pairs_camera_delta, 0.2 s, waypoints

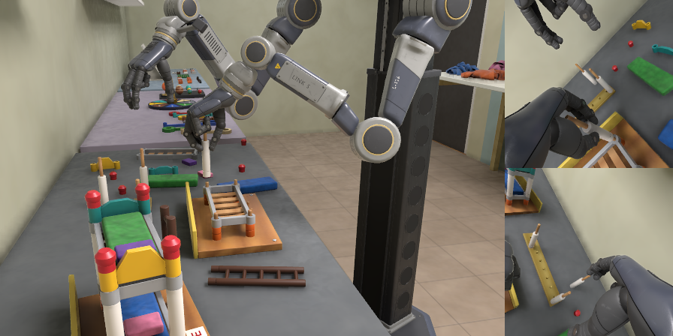R -237 -160 1038, 1 95 32, -69 24 -69, 87, tips 15 -4 124, 24 98 125, 6 98 125, -10 41 66, -21 39 60. L -105 -52 1000, -2 95 31, 100 3 -1, 9, tips 15 -35 124, 24 -58 125, 7 -60 125, -10 -43 56, -22 -42 50. Base. Camera 426, -1 -95 -32

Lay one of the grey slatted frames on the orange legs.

R: position x=+0 y=+0 z=+0 rotation rx=+0.0 ry=+0.1 rz=+0.0 grip=+1 thumb thumb_x=+0 thumb_y=+0 thumb_z=+0 middle middle_x=+0 middle_y=+0 middle_z=+0 ring ring_x=+0 ring_y=+0 ring_z=+0 little little_x=+0 little_y=+0 little_z=+0 | L: position x=+0 y=+4 z=+1 rotation rx=+0.4 ry=-0.1 rz=+0.2 grip=-9 thumb thumb_x=+2 thumb_y=-18 thumb_z=-7 index index_x=-2 index_y=+11 index_z=-4 middle middle_x=-1 middle_y=+9 middle_z=-4 ring ring_x=+0 ring_y=+1 ring_z=+0 little little_x=+0 little_y=+0 little_z=+0 | base forward=+0 left=+0 turn_left=+0.0
